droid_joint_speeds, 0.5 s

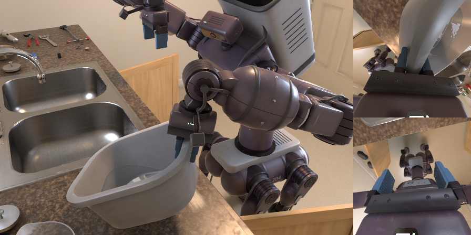R joints 152 57 -71 110 -53 100 -87, 530 -17 283, 0 0 -100, 0 -100 0, 94. L joints 91 103 -33 94 100 -101 76, 676 491 204, 17 0 -98, 80 -59 14, 23. Torso joints 92. Camera 963 1016 671, -38 -76 -53, -90 44 0

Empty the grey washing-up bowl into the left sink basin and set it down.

[0.00, 0.00, 0.00, 0.00, 0.00, 0.00, 0.00, 0.00, 0.50, -0.63, -0.21, -0.40, -0.33, -0.29, -0.53, 1.00, 0.002]
